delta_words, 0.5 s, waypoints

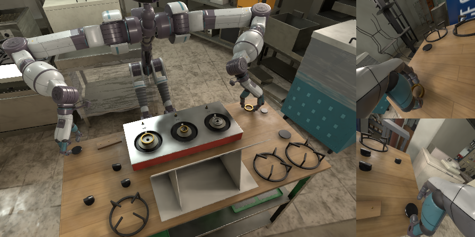R -518 782 613, 0 100 -1, -19 -1 -98, 32, tips 24 22 136, 24 94 137, 8 54 93. L 392 790 895, 0 100 0, -93 0 36, 42, tips 22 -24 153, 34 -86 155, 9 -87 154. Base. Camera 817, -2 70 71, 100 2 0

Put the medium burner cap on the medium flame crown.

R right 0 open 1t500500500i500500500m500500500 L left 60 up 93 near 50 tipaway 0 close 15t501486498i499507499m499505498 B500500500
